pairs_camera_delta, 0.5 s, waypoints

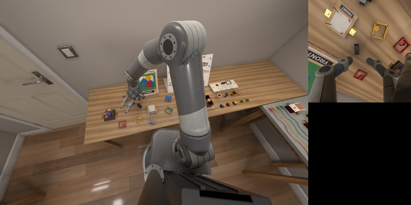R -146 -15 853, -4 53 85, -69 60 -41, 38, tips 0 -32 176, 30 125 157, 0 30 178, -30 124 157. Base. Camera 841, 0 -48 -87

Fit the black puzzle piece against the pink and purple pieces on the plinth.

position x=+7 y=+26 z=+51 rotation rx=+0.9 ry=-1.7 rz=-4.0 grip=-1 thumb thumb_x=+0 thumb_y=+0 thumb_z=+0 index index_x=+0 index_y=+0 index_z=+0 middle middle_x=+0 middle_y=+0 middle_z=+0 ring ring_x=+0 ring_y=+0 ring_z=+0 | base forward=+0 left=+0 turn_left=+0.0
